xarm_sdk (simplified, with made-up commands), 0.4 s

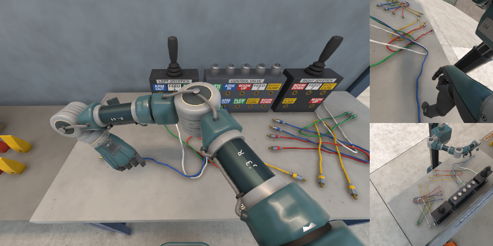R 392 180 58, 23 -6 -97, -57 -82 -9, 43, tips 15 7 119, 15 86 120, 6 44 74, -10 40 66, -21 39 60. Base. Head 0 47. Camera 133 0 520, 68 0 -73, 0 -100 0
arm.set_servo_cartesian([391.8, 180.1, 58.5, -175.0, -13.1, -36.2])
arm.set_gripper_position(383)
arm.move_thumb(15.0, 7.0, 119.0)
arm.move_index(14.8, 86.4, 120.3)
arm.move_middle(6.4, 44.0, 74.0)
arm.move_ring(-9.9, 40.2, 65.7)
arm.move_little(-21.1, 38.8, 59.7)
base.move(0.0, 0.0, 0.0)
head.move(-0.1, 47.0)

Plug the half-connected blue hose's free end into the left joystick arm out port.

arm.set_servo_cartesian([390.6, 185.1, 69.8, -174.2, -13.7, -32.8])
arm.set_gripper_position(386)
arm.move_thumb(14.9, 6.9, 119.0)
arm.move_index(14.7, 86.9, 120.2)
arm.move_middle(6.3, 44.0, 73.9)
arm.move_ring(-10.0, 40.2, 65.7)
arm.move_little(-21.6, 38.7, 59.7)
base.move(-0.1, 0.0, 0.0)
